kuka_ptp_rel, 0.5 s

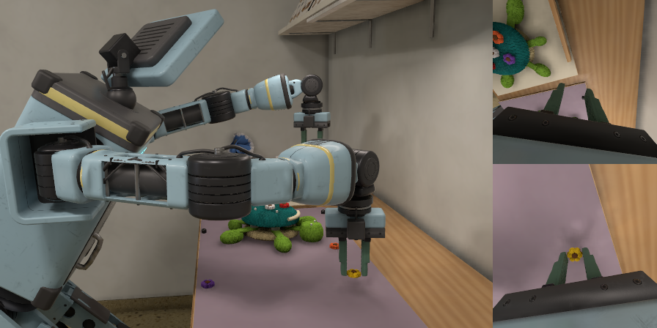R joints 124 38 -94 75 -89 87 -40, 622 -270 51, 1 -1 -100, 98 -21 1, 29. L joints 135 29 -91 41 94 -101 -105, 677 353 191, 0 -1 -100, 89 -46 0, 39. Torso joints 322. Base. Camera 352 -1102 440, 7 98 -19, 100 -8 -3

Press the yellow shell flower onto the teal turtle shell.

R: PTP_REL {A1 7.34, A2 -3.52, A3 2.84, A4 3.99, A5 4.92, A6 7.91, A7 -2.19}
R: GRIP(0.9)
L: PTP_REL {A1 -0.32, A2 -0.22, A3 -0.06, A4 -0.52, A5 -0.05, A6 0.19, A7 -0.32}
SET_torso({t1 2.2})
